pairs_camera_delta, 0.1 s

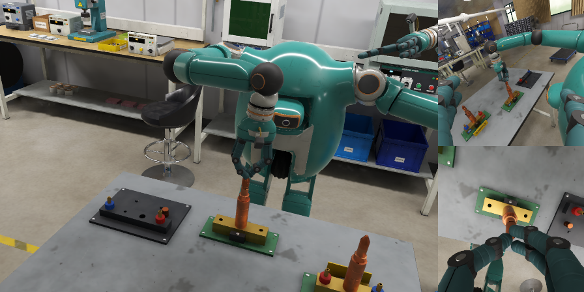R 71 62 908, -13 88 46, -99 -11 -9, 0, tips 0 -7 143, 12 6 145, -12 7 145. L 455 -259 1039, -90 31 -30, -35 -14 93, 126, tips 0 75 145, 12 -74 147, -12 -74 147. Base. Camera 681, 6 -88 -47

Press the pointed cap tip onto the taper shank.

R: position x=+0 y=+1 z=+1 rotation rx=+0.1 ry=+0.1 rz=-0.2 thumb thumb_x=+0 thumb_y=-4 thumb_z=+2 index index_x=+0 index_y=+4 index_z=+2 middle middle_x=+0 middle_y=+2 middle_z=+1 | L: position x=+0 y=+0 z=+0 | base forward=+0 left=+0 turn_left=+0.0
